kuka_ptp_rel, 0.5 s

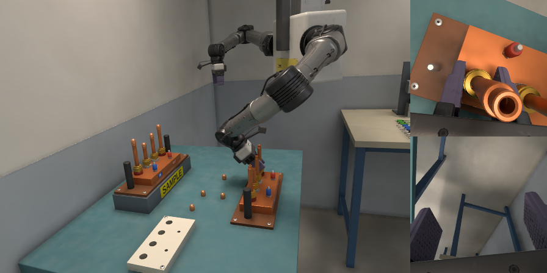R joints 5 102 -12 138 -87 76 -135, 308 -398 322, 0 0 -100, 0 -100 0, 94. L joints 71 43 -114 104 95 -87 42, 323 262 78, -61 22 -76, 33 94 0, 30. Torso joints 500. Base. Camera 675 1197 519, -16 -94 -30, -98 19 -8

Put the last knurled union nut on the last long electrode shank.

R: PTP_REL {A1 0.09, A2 0.07, A3 -0.11, A4 0.01, A5 0.04, A6 -0.05, A7 -0.03}
L: PTP_REL {A1 1.76, A2 -4.99, A3 -4.31, A4 3.83, A5 -10.30, A6 -5.75, A7 -11.06}
L: GRIP(0.0)
